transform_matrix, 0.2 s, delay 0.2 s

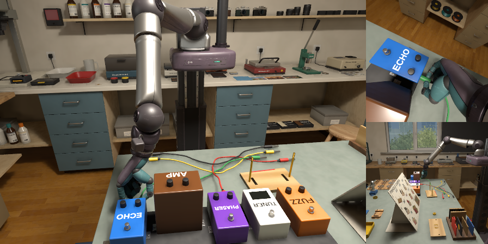R 631 -228 36, 28 36 -89, -1 -93 -37, 1, tips 18 35 106, 18 58 108, 6 45 63, -10 43 56, -22 42 51. Base. Camera 1133 -158 499, -91 8 -41, 10 100 -1
matrix: 0.961 -0.008 0.276 0.631 -0.111 -0.927 0.358 -0.228 0.253 -0.375 -0.892 0.036; gripper: 0.001; thumb: 0.018 0.035 0.106; index: 0.018 0.058 0.108; middle: 0.006 0.045 0.063; ring: -0.010 0.043 0.056; little: -0.022 0.042 0.051
base: 0.000 0.000 0.000

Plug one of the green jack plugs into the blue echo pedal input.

matrix: 0.961 0.017 0.276 0.621 -0.085 -0.932 0.353 -0.227 0.264 -0.363 -0.894 0.056; gripper: 0.014; thumb: 0.017 0.026 0.106; index: 0.017 0.068 0.107; middle: 0.006 0.044 0.068; ring: -0.010 0.041 0.060; little: -0.022 0.041 0.054
